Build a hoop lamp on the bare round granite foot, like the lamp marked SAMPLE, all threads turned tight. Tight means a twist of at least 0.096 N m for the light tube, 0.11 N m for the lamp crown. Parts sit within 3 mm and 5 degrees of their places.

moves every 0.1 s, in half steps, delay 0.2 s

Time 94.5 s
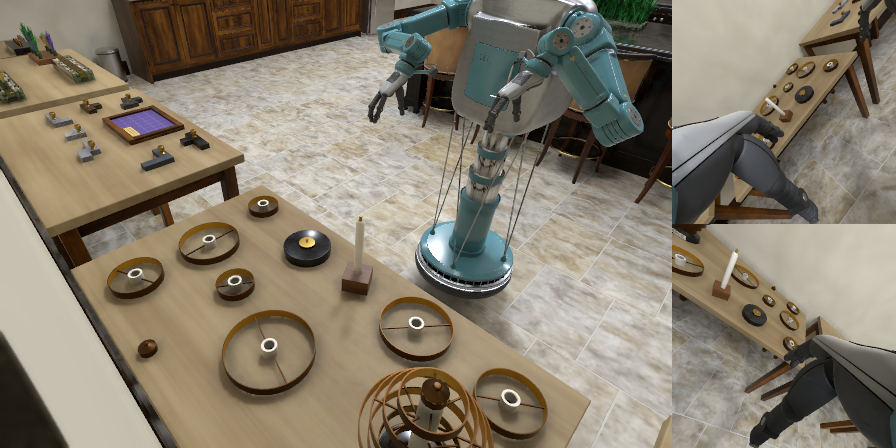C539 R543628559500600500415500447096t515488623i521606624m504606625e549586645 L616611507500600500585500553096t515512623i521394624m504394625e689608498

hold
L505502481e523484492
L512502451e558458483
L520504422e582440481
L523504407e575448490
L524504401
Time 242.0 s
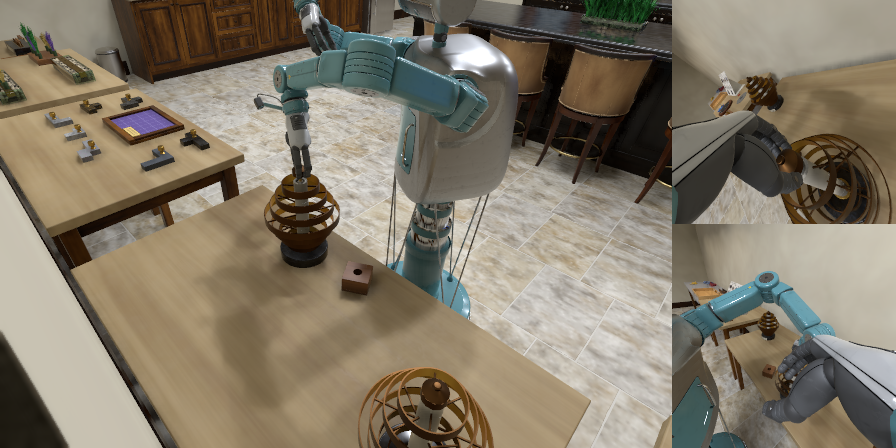C539 R496573535556581484473500404046t515516625i521577626m504577626e494585614 L477624465500600500467500594032t515478624i521431625m503431624e518555442

hold
Li498513497m502507498
L500498500
L500500498
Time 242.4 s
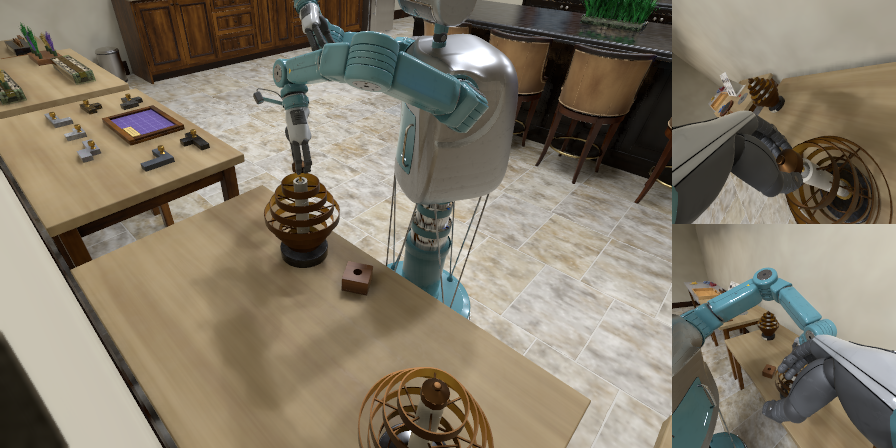C539 R496573535556582484473500404046t515516625i521577626m504577626e494585614 L477623465500600500467500594032t515478624i521431625m503431624e518555442

L499512496502500502500
L501522496
L503522495502500502500
L502518498
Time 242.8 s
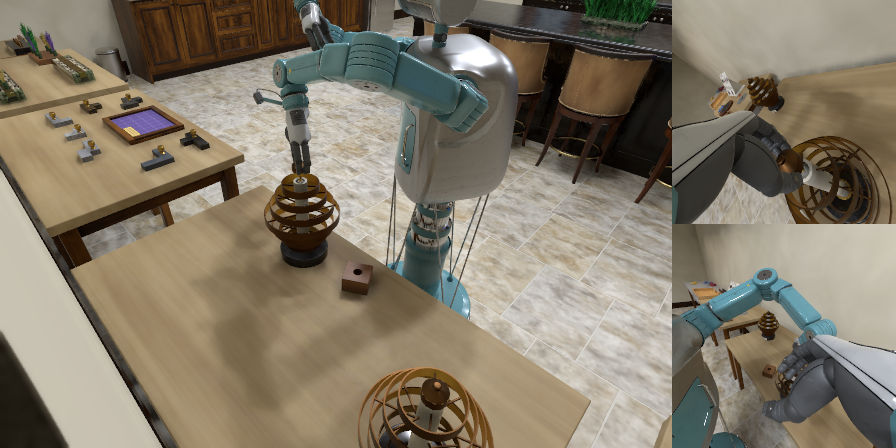C539 R496573536556582484473500404046t515516625i521577626m504577626e494585614 L477625465499600501467499594032t515478624i520431625m504430625e518556441

L500516500
L500516500
L500518502
L500520500
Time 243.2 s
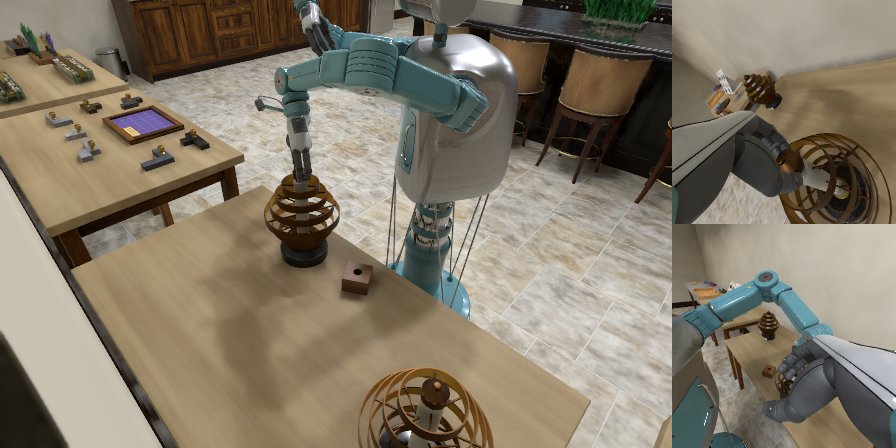C539 R496573536556582484473500404046t515516625i521577626m504577626e494585614 L478628464498600501467498594032t515477624i520431625m504430625e518557440

L500510500
hold
hold
hold
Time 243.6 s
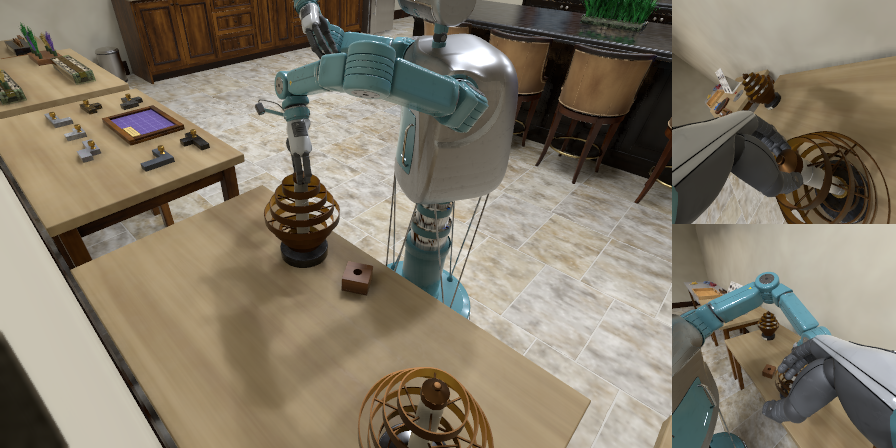C539 R496573536556582484473500404046t515516625i521577626m504577626e494585614 L478630465498600501467498594032t515478624i520431625m505430625e517558440

L500504500498516498500
L500502500495536497500
L500502502497568496500e519484483
L500502502500594498500
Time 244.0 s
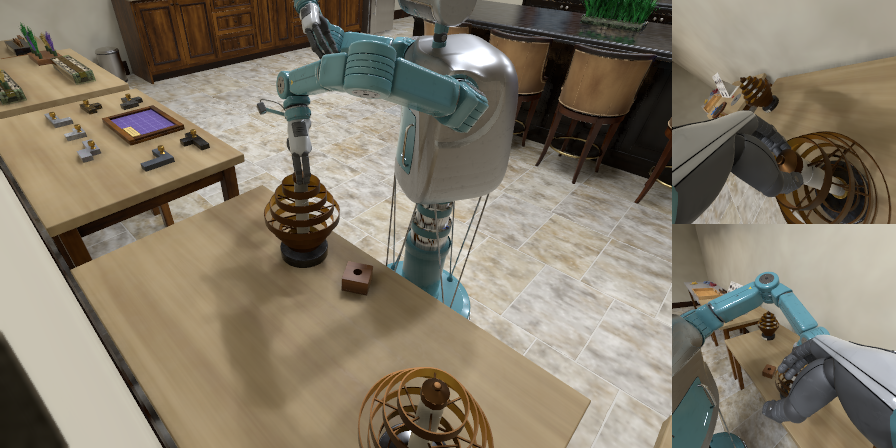C539 R496573536556582484473500404046t515516625i521577626m504577626e494585614 L477630465499600501474499597032t515478624i520431625m505430625e517558440

L500502502500608500500
L502502502500612500500
L502502502500612500500e565528416
L502502502500612500500
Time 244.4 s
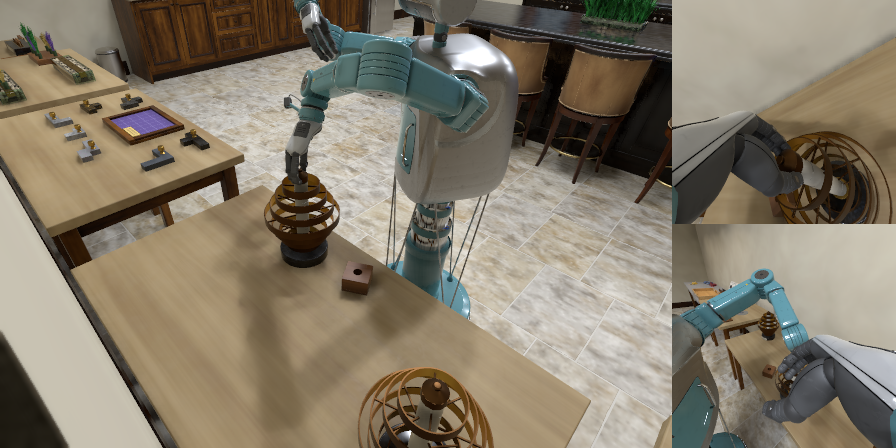C539 R496573536556582484473500404046t515516625i521577626m504577626e494585614 L477630465500600500550500587032t515478624i520431625m505430625e526556429

L502502500500612500500e583562412
L502502500500612502500
L504502499500606502500
L504502499500600502500
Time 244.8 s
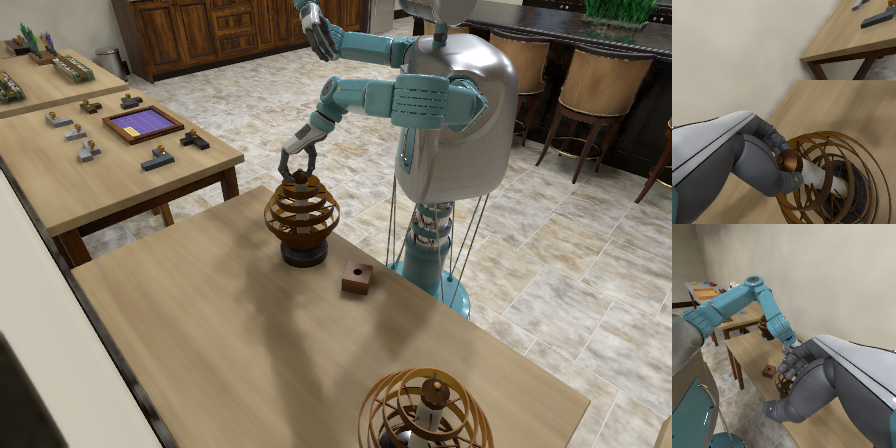C539 R496573536556582484473500404046t515516625i521577626m504577626e494585614 L478630466501600500597499524032t515478624i520431625m505430625e543567412

L502504498500594500500
L502504498500588500500
L502502498500584502500
L501502496502582502500e495526497
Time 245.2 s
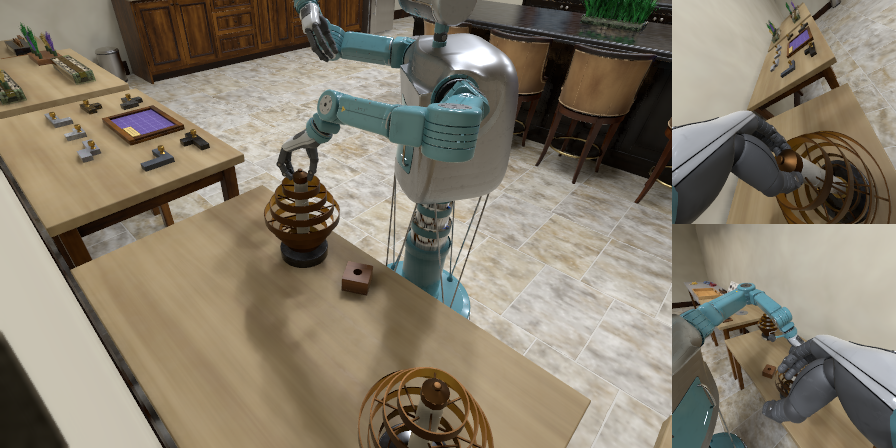C539 R496573536556582484473500404046t515516625i521577626m504577626e494585614 L478630466501600499590499456032t515477624i520431625m505430625e552574406

Re500502500 L499502496502584500500e478536502
Re500504500 L499502496500590500500e461538508
L499504496500600500500
L499504496502610500500t499481496i501513497
